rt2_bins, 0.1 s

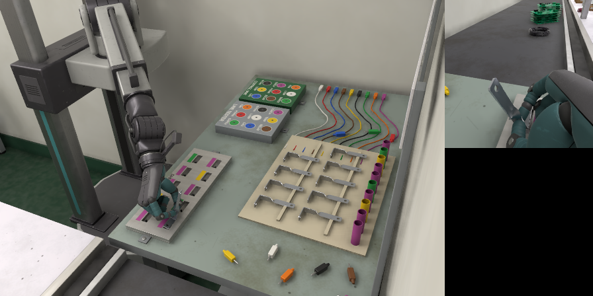R 571 -493 821, 62 -1 -79, -4 -100 -1, 0, tips 18 41 103, 21 52 102, 7 33 70, -8 29 64, -17 31 56. Base. Camera 1035 -1060 1517, -40 71 -57, 89 45 -7

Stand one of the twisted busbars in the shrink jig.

0 127 129 127 128 128 128 255 128 128 128 128 128 128 128 128 128 128 128 128 128 128 128 128 128 128
